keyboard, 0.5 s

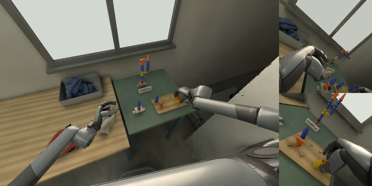R 294 655 481, 0 100 7, -41 -6 91, 35, tips 17 21 124, 26 72 125, 6 72 124, -13 40 66. L -143 547 343, 85 18 50, 51 0 -86, 33, tips 17 -22 124, 26 -72 125, 6 -72 125, -13 -40 67. Base. Head -10 51. Camera 1542, 0 78 63, 100 0 0

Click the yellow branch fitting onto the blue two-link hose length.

R> a1 f34 x5 thumb -1 -5 1 index 0 0 1 middle 0 1 1 ring 0 0 1
